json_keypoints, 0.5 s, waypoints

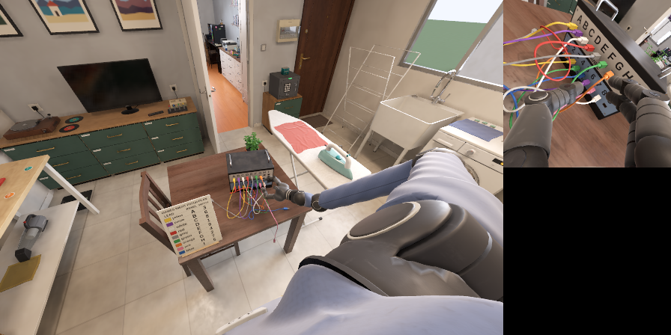R 684 -511 884, 89 20 -41, 40 -79 46, 42, tips 0 -18 177, 15 46 178, -15 46 178. Base. Camera 124 -55 1737, 61 -39 -69, -54 -84 0
{"arm": {"points": [577.9, -535.1, 933.8, 672.3, -486.6, 869.7, 696.7, -535.7, 898.4], "thumb": [0.0, -17.9, 176.5], "index": [15.2, 46.5, 178.1], "middle": [-15.2, 46.4, 178.3]}, "base": [0.0, 0.0, 0.000]}

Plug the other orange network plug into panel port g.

{"arm": {"points": [595.6, -517.3, 930.4, 690.4, -469.5, 866.4, 714.4, -518.7, 895.0], "thumb": [0.0, -18.2, 177.2], "index": [15.2, 47.2, 178.1], "middle": [-15.2, 46.6, 178.2]}}
